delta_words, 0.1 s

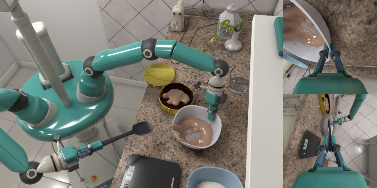R -232 801 405, 82 26 50, 23 -97 13, 7. L 232 920 586, -6 93 -35, 76 27 59, 6. Camera 989, -7 78 62, 100 9 0

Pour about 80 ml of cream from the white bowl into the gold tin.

R left 9 down 5 near 2 tipaway 1 ccw 1 tipright 2 close 6 L right 0 tipaway 0 close 6
